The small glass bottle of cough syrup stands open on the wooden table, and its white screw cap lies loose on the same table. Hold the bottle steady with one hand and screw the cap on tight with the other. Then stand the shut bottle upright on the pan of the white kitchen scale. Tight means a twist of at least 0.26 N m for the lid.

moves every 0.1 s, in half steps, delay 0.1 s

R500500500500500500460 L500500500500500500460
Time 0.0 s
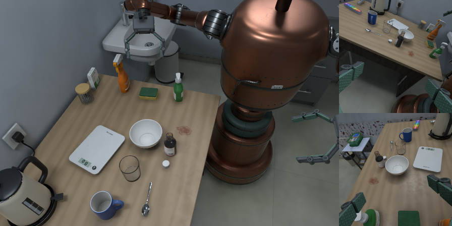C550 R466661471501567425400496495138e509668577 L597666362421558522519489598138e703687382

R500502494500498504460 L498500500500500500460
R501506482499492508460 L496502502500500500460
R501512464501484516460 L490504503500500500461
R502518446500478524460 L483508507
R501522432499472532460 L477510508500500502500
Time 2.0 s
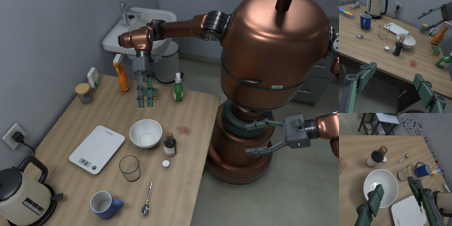C550 R468679419501567426465431437061e476672547 L565680372417553519518493598092e685698383

R504526420499468538500 L438526519498500504500
R502526422499468536500 L438526519498500506500
R502526422499466536500 L438528521e457526513
R502526422499466536500 L440528521498498504500
R502526424505468535500 L440528521498498504500
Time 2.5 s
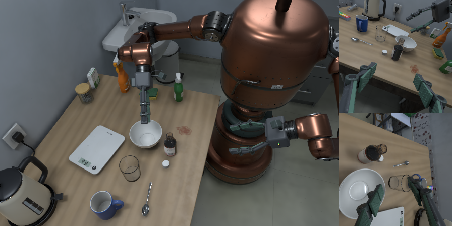C550 R468685402501567426500426433061e467669535 L552686376416551518518495598092e677702384

R503524432516470531500 L440526521
R505522438526472528500 L440526521500500504500
R504522444532472527500 L440528519500500504500
R504524446534472525500 L440528519498498506500
R506526450534472523500 L440530519
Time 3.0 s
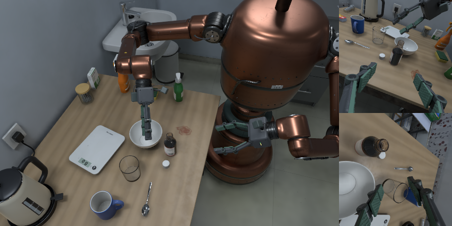C550 R470691388501577436530439427061e456657517 L540692380415549517518496598092e668705386

R510526453534470521500 L440530519498498504500
R516530455535468519500 L440532517500500504500e458520521
R523532458533468517500 L442532517500500504500e458520523
R529534462533466517500 L445532516498500504500
R535536469533466515500 L449530516498498504500
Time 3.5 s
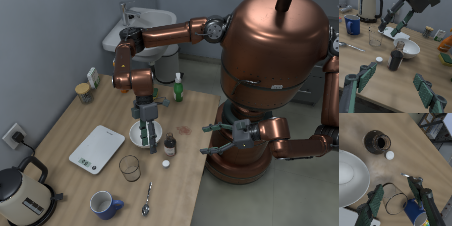C550 R472697379501591457554464424061e451651492 L527698384413547517518498598092e660709390

R540536475535466513500 L453530512498498504500
R544538481535466511500 L457528511
R545538486533464511500 L463526507498500504500
R547538492533464509500 L469522508
R546538498534464507500 L475518506
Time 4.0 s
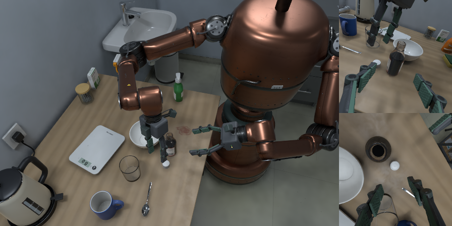C550 R480705374501598481574487434061e454656470 L518704386412545516517500599092e653711393

R542534501530468504500 L482514505500498502500
R534526503524474502500 L486510503
R524516502516484501500
L496504502
R506504500504496500500
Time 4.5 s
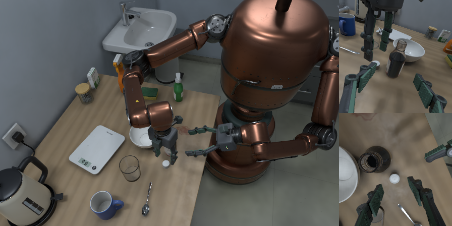C550 R487711374500600499586500449061e459658456 L514707387411544515517500599092e651712395

hold
hold
hold
R500508502
R498518502
R498536504
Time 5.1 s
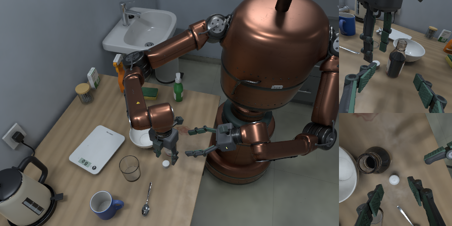C550 R488712374500600500586500450061e459658455 L514707387411544515516500599092e651712395

R498550504
R498556504
R498554502500500500460
R500542500498500500460
R500532500498500500460e506524504
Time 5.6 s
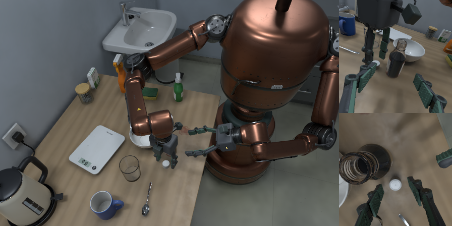C550 R487722375500600500586500450059e459662456 L514707387411544515516500599092e651712395

R502520502500500500464e504516504
R502508500500500500500
R500502500
hold
hold
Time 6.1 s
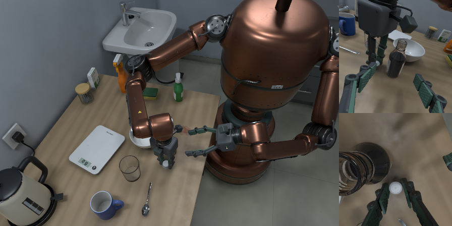C550 R487725375500600500586500450031e460665457 L514707387411544515516500599092e651712395

hold
hold
R500490502
R500478502
R500456500
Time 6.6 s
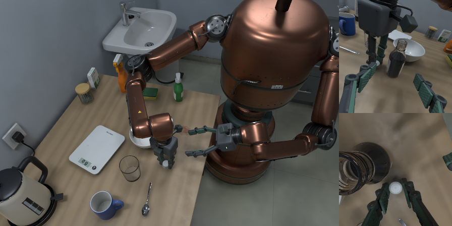C550 R487725375500600500586500450030e460665457 L514707387411544515516500599092e651712395

R500438500
R502418500
R502408500
R502412500500496500500 L494502502
R500422500500490500500e491444493 L486504503
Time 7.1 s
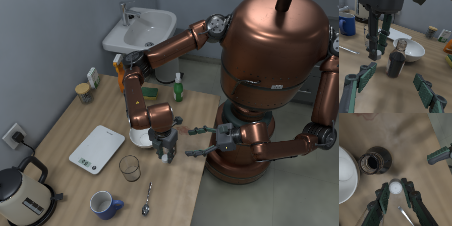C550 R487710375500600500586500450030e459659456 L514707387411544515516500599092e651712395

R500424500500480500500e491438493 L471510506
R500418502500470500500e490426495 L459514509
R503406508500462500500e492424497 L445520512
R507404519502456500500e492418505 L437526511
R515422541502454500500e486432529 L435528511
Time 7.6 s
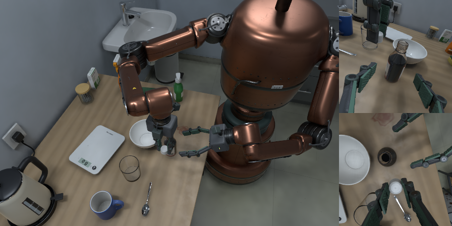C550 R487693375500600499594500466030e457646455 L507710388411544515517500599092e646712396

R521448564502454500500 L437528511
R524482576500458498500 L445524510
R522506574500462498500 L455520510500500500460
R518522556502470498500 L467516505500500500460
R511524537502478500500 L476512504500500500460
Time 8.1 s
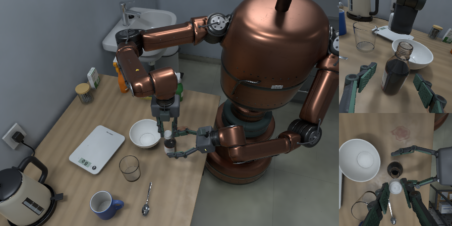C550 R491686388500600499600500496030e454636463 L495715391412544515517500599089e636711398

R507518519 L486508501498500500460
L492502501500500500462
L498500502
hold
R502500500
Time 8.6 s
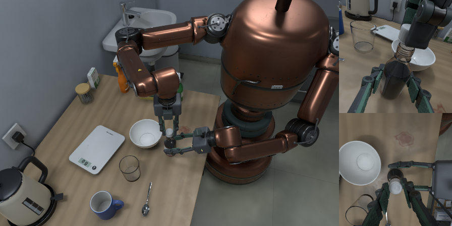C550 R492689391500600500600500503030e453637467 L492717391412544515517500599052e633710399

hold
hold
hold
R502502500
R500504500
